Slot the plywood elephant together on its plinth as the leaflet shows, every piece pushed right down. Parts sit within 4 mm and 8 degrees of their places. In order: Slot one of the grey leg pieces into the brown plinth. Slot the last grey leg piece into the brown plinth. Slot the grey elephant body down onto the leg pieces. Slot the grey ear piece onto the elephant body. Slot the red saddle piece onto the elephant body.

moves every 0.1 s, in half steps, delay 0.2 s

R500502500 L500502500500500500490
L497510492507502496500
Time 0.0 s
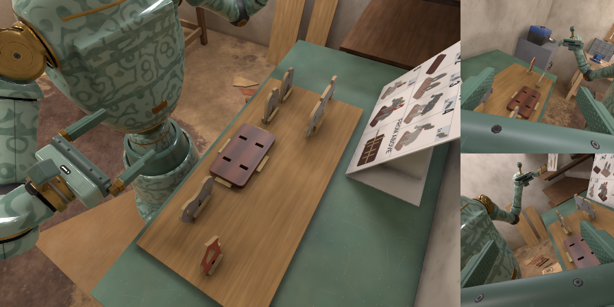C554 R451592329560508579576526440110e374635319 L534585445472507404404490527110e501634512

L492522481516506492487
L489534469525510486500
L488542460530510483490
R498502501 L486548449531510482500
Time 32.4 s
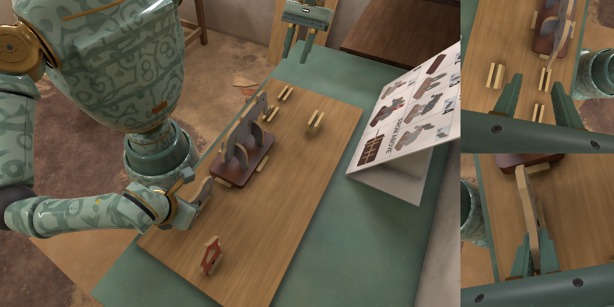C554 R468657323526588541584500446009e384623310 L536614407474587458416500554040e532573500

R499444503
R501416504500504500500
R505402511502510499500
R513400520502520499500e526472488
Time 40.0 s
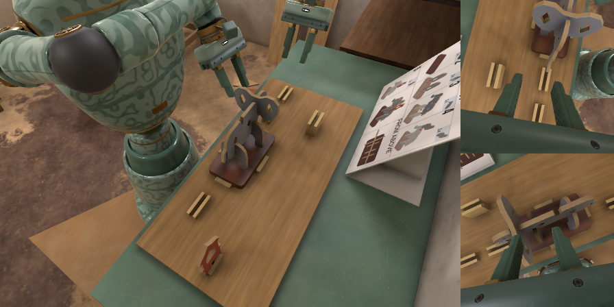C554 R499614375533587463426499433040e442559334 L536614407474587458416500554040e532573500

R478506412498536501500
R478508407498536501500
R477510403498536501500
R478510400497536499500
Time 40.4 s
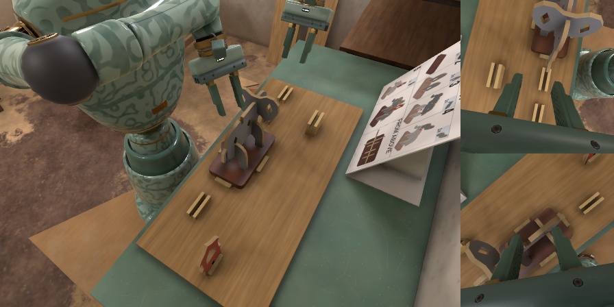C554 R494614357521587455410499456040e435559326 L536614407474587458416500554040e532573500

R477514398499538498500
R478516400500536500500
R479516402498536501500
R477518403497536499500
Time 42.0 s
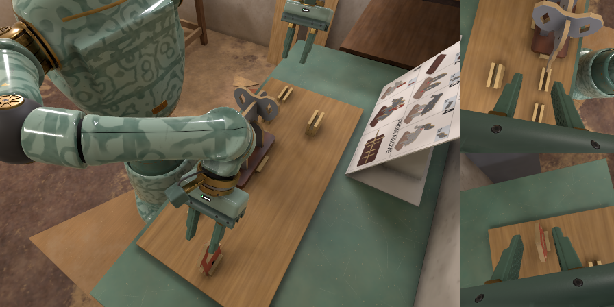C554 R479628289472585456416499554040e423570312 L536614407474587458416500554040e532573500

hold
hold
hold
R498522497
R497546495500500500493
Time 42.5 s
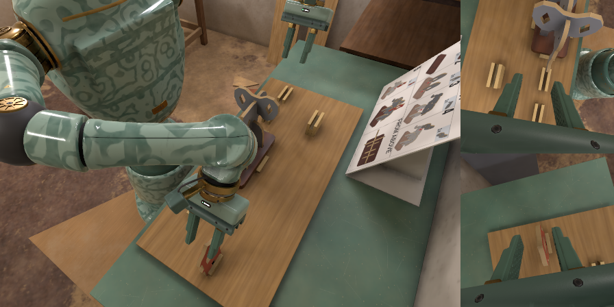C554 R479629288472585457416500554040e423571312 L536614407474587458416500554040e532573500

R498560497
R499562498500500500494
R498552501
R498538501
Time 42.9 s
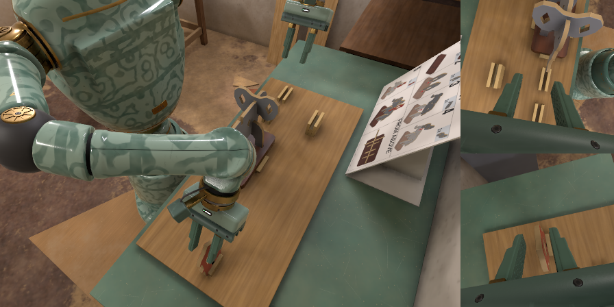C554 R478639287471585457416499554026e424578312 L536614407474587458416500554040e532573500

R498522501
hold
hold
R498500501500500500474
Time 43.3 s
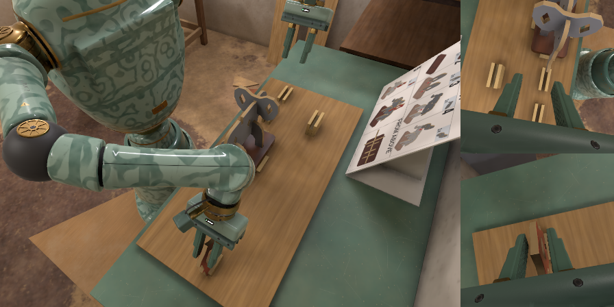C554 R478645287471585456416500554026e424581312 L536614407474587458416500554040e532573500

hold
hold
R500502500
R501496502
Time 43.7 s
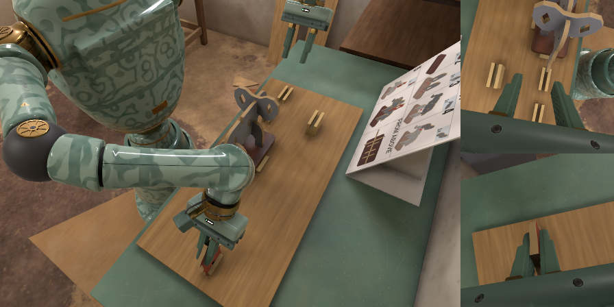C554 R478645287471585456416500554008e424581312 L536614407474587458416500554040e532573500

R501472504500498500500
R502446506499494498500
R506438520499482498500
R511444536500468500500
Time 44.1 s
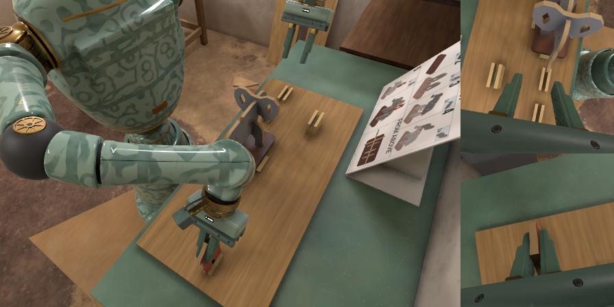C554 R479639288473585456415500553009e423577311 L536614407474587458416500554040e532573500

R515450545501462502500
R517454548501462502500
R517454556500462500500
R520452563500462500500
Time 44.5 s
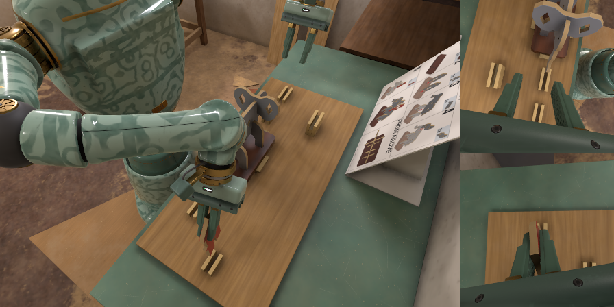C554 R482628297485585450404500529009e421568311 L536614407474587458416500554040e532573500

R521450570500462500500
R524450573500462500500
R523450576501462502500
R523450580501462502500
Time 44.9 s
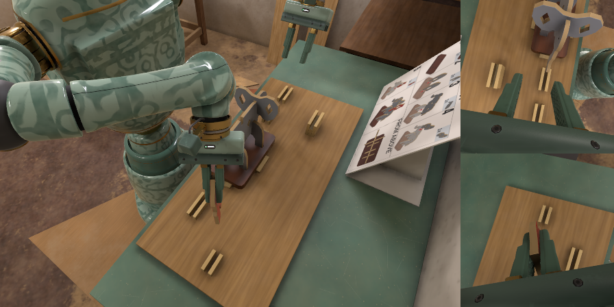C554 R487616312500585448400500500009e421560314 L536614407474587458416500554040e532573500

R525454582500462500500
R525456582500462500500
R525458582500462500500
R523462580500462500500
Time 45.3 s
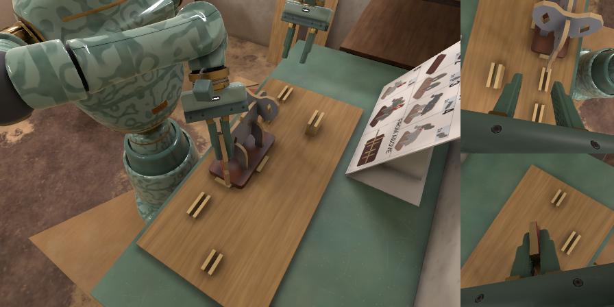C554 R493605329515585450404499471009e424553319 L536614407474587458416500554040e532573500

R521466577500462500500
R522470574502462499500
R520476568502462499500
R518482565500460500500
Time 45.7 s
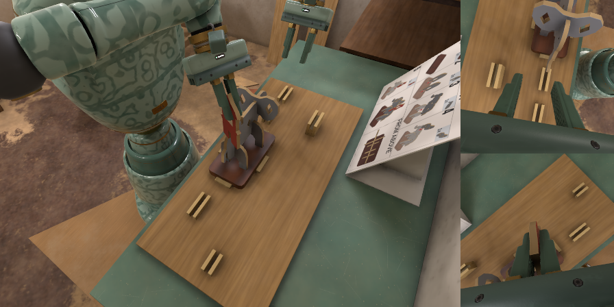C554 R498597346528585456416500445009e428549324 L536614407474587458416500554040e532573500

R515490557500462500500
R514496551501464502500
R512506540501468502500
R510514530502476499500
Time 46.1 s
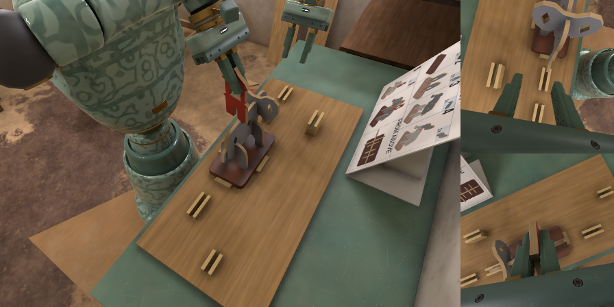C554 R502594359539586466435499424009e430549327 L536614407474587458416500554040e532573500

R505520518502484499500
R501518509
R499512503500498500500
hold
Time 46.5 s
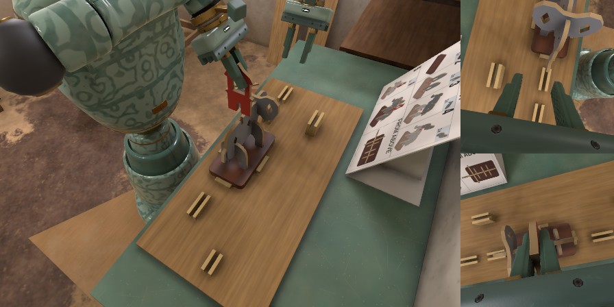C554 R504598363543586472446500416009e431551326 L536614407474587458416500554040e532573500

hold
hold
R499516498501500497500
R499532498
R499534498
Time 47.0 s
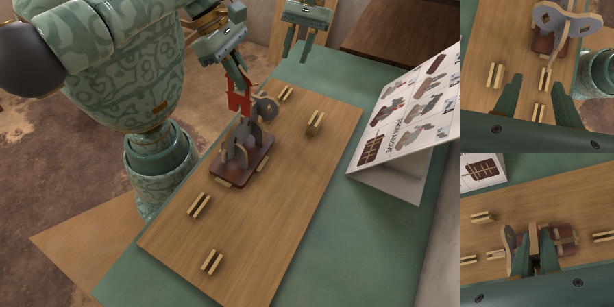C554 R504598363543586472446500416009e431553325 L536614407474587458416500554040e532573500

R498530501
R498534501
R498538501
R498526501
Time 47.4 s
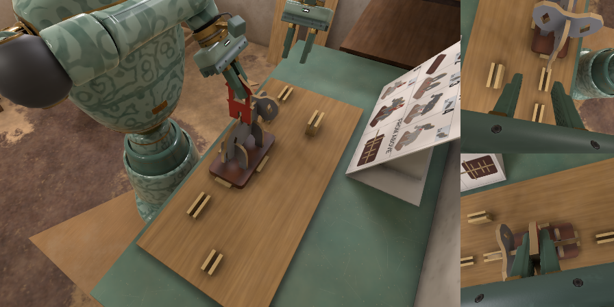C554 R504605363544585472446500416009e433557324 L536614407474587458416500554040e532573500

R498512501
hold
hold
R500510500
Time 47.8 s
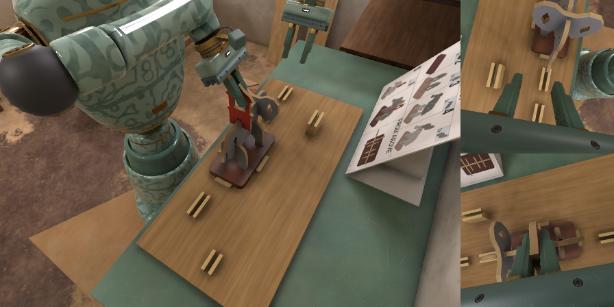C554 R504610363544585472446500416009e433558324 L536614407474587458416500554040e532573500

R500520500
R498524501
R498524501
R498522501
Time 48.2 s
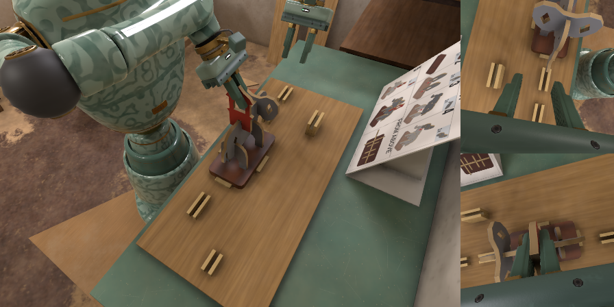C554 R504612363544585472446500416009e434560324 L536614407474587458416500554040e532573500

R500518500
hold
R498508501
hold
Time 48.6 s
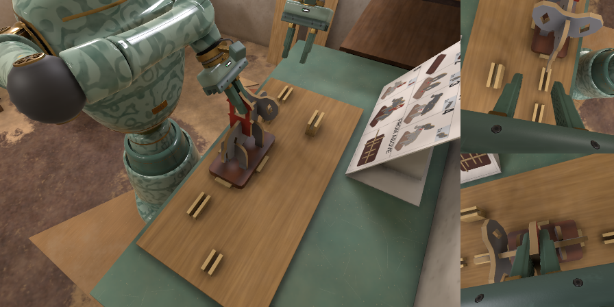C554 R504616363544585472446500416009e434562323 L536614407474587458416500554040e532573500

hold
R499508498500500500531
hold
hold
hold
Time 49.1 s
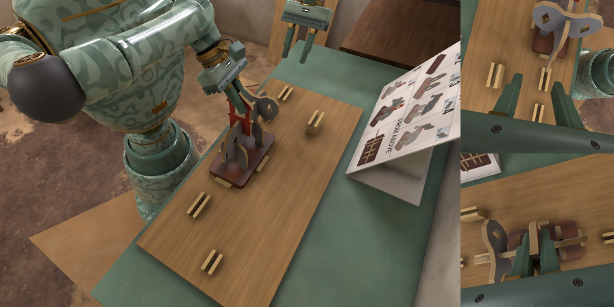C554 R503616363544585472446500416025e434562323 L536614407474587458416500554040e532573500

R495494503
R490474507
R484450508
R475426509
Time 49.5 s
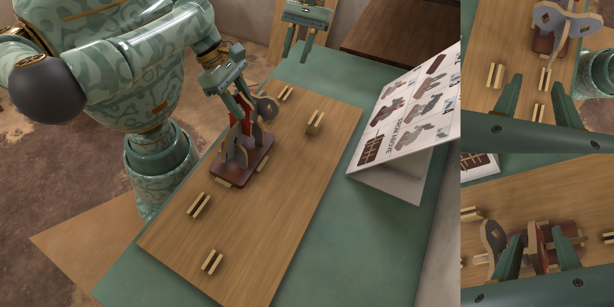C554 R503615363544585472446500416040e434561323 L536614407474587458416500554040e532573500

R463426495
R449450459
R442480426
R439500411
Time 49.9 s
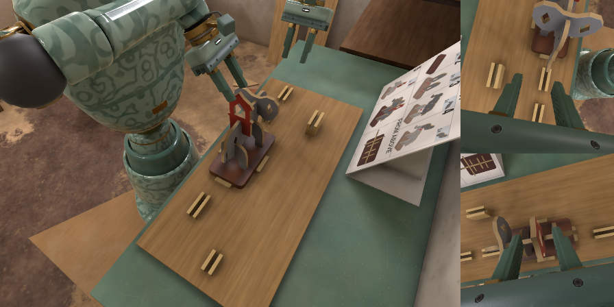C554 R497601363545585472446501416040e426552320 L536614407474587458416500554040e532573500

R444508410
R450512420
R459512434
R470510450
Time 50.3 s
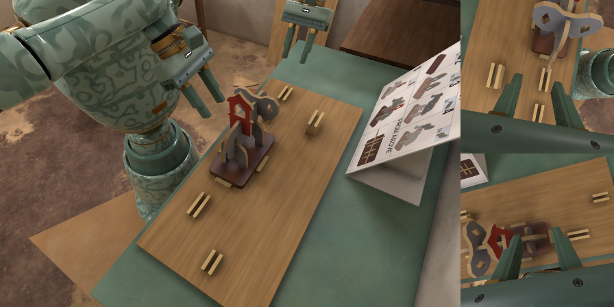C554 R484600345545585472446501416040e407556308 L536614407474587458416500554040e532573500

R482508469
R491504487
hold
hold
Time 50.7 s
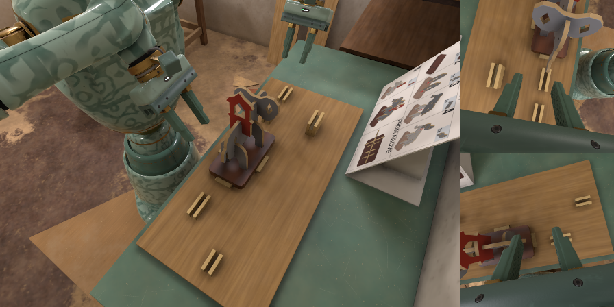C554 R479602335544585472446501416040e399558305 L536614407474587458416500554040e532573500

hold
hold
hold
hold
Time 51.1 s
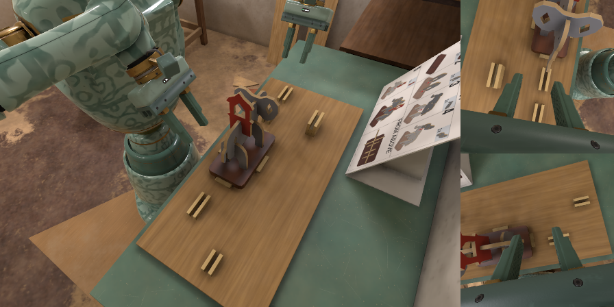C554 R479601335544585472446501416040e399558305 L536614407474587458416500554040e532573500

hold
hold
hold
hold
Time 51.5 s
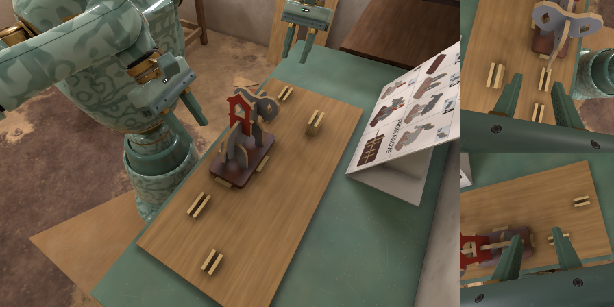C554 R479601335544585472446501416040e399558305 L536614407474587458416500554040e532573500

done
